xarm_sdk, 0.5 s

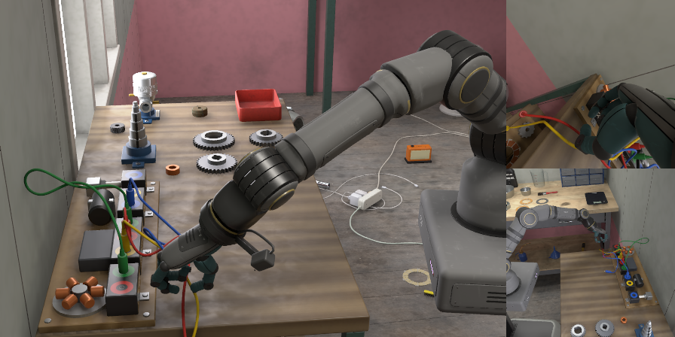R 544 329 57, 5 -26 -96, 98 21 0, 6, tips 14 26 90, 15 53 92, 5 37 62. Camera 371 1163 645, 9 -90 -43, -100 -9 0
arm.set_servo_cartesian([544.4, 329.4, 56.7, -179.9, 15.6, 101.9])
arm.set_gripper_position(64)
arm.move_thumb(14.4, 25.9, 90.4)
arm.move_index(14.9, 52.7, 91.6)
arm.move_middle(5.4, 36.6, 62.4)

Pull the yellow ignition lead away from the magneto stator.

arm.set_servo_cartesian([548.9, 330.0, 46.5, -180.1, 16.2, 101.2])
arm.set_gripper_position(63)
arm.move_thumb(14.4, 26.4, 90.4)
arm.move_index(14.9, 52.5, 91.6)
arm.move_middle(5.4, 36.7, 62.6)
